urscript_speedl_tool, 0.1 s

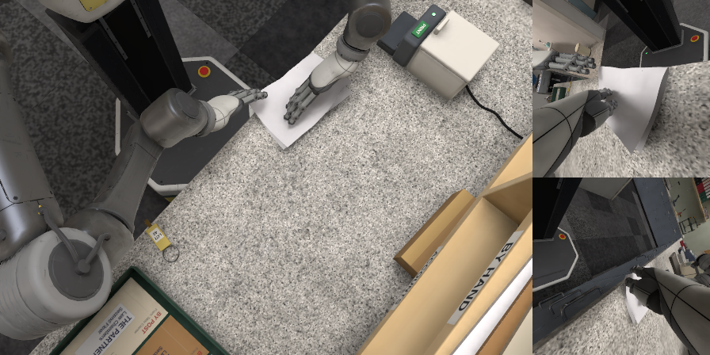R -75 897 298, 28 90 -33, 39 21 90, 40, tips 30 105 101, 29 155 104, 4 166 110, -19 157 105. L 154 927 392, 35 87 -34, 93 -29 23, 39, tips 30 -105 101, 29 -155 105, 4 -165 110, -19 -156 105. Camera 953, -1 97 23, 100 1 0

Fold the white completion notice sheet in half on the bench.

speedl(in_tool([0.017, 0.013, 0.046, 0.00, 0.00, 0.00]), a=5) # right
rq_move(157) # right
set_thumb([0.000, 0.000, 0.000]) # right
set_index([0.000, 0.000, 0.000]) # right
set_middle([0.000, 0.000, 0.000]) # right
set_ring([0.000, 0.000, 0.000]) # right
speedl(in_tool([-0.004, 0.005, 0.003, 0.00, 0.00, 0.00]), a=5) # left
rq_move(159) # left
set_thumb([0.000, 0.000, 0.000]) # left
set_index([0.000, 0.000, 0.000]) # left
set_middle([0.000, 0.000, 0.000]) # left
set_ring([0.000, 0.000, 0.000]) # left
